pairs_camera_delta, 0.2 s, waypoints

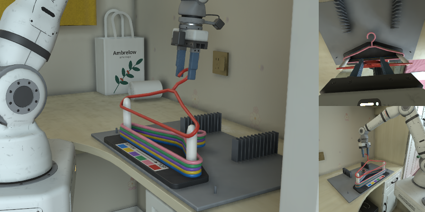R 72 -88 1177, -10 98 17, 49 20 -85, 49. Base. Camera 413, 0 -97 -22

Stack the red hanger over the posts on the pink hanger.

position x=+19 y=+28 z=+16 rotation rx=+3.0 ry=+1.3 rz=-5.8 grip=-10 | base forward=+0 left=+0 turn_left=+0.0
